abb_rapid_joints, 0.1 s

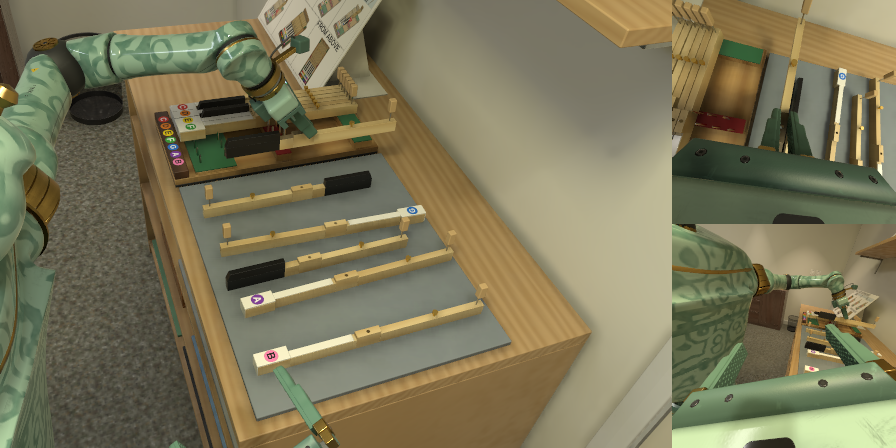R joints 58 36 -27 118 -73 87 -94, 395 -62 241, -41 91 -7, 83 41 38, 110. L joints 141 96 -113 108 -130 81 6, 527 552 146, 59 15 -79, 26 -97 0, 11. Torso joints 184. Base. Camera 399 -382 814, 15 71 -69, 99 -12 10
T_ROB_R: MoveAbsJ [58.1,35.6,-27.0,117.5,-72.6,86.6,-94.4], vmax, fine, tool0;
T_ROB_R: g_MoveTo 110.0;
T_ROB_L: MoveAbsJ [140.7,95.5,-112.5,107.9,-130.5,81.4,6.2], vmax, fine, tool0;
T_ROB_L: g_MoveTo 11.1;
Set_torso [183.7];
Set_base [0.0,0.0,0.0];

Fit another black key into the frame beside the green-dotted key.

T_ROB_L: MoveAbsJ [141.0,98.9,-111.2,100.7,-127.0,79.9,-4.3], vmax, fine, tool0;
T_ROB_L: g_MoveTo 0.2;
Set_base [-0.1,0.0,0.0];
